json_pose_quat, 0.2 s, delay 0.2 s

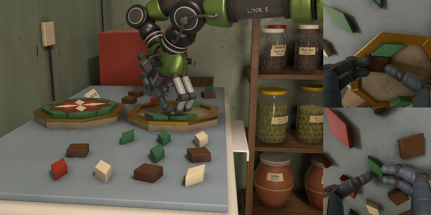R 556 -269 26, 0 0 -100, 85 -52 0, 15, tips 0 -16 130, 12 16 131, -12 16 131. L 480 61 47, 0 0 -100, 70 -71 0, 26, tips 0 22 129, 12 -20 131, -12 -21 131. Base. Camera 373 928 273, 14 -96 -24, -99 -14 -2
{"right": {"position": [0.556, -0.269, 0.026], "rotation": [0.001, -0.872, -0.490, 0.000], "gripper": 0.015, "thumb": [0.000, -0.016, 0.130], "index": [0.012, 0.016, 0.131], "middle": [-0.012, 0.016, 0.131]}, "left": {"position": [0.480, 0.061, 0.047], "rotation": [0.001, -0.925, -0.380, -0.002], "gripper": 0.026, "thumb": [0.000, 0.022, 0.129], "index": [0.012, -0.020, 0.131], "middle": [-0.012, -0.021, 0.131]}, "base": [0.000, 0.000, 0.000]}

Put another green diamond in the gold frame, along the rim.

{"right": {"position": [0.555, -0.269, 0.028], "rotation": [0.001, -0.873, -0.488, 0.000], "gripper": 0.000, "thumb": [0.000, -0.011, 0.126], "index": [0.012, 0.013, 0.129], "middle": [-0.012, 0.013, 0.129]}, "left": {"position": [0.480, 0.081, 0.065], "rotation": [0.001, -0.914, -0.406, -0.001], "gripper": 0.033, "thumb": [0.000, 0.025, 0.129], "index": [0.012, -0.025, 0.131], "middle": [-0.012, -0.025, 0.131]}}
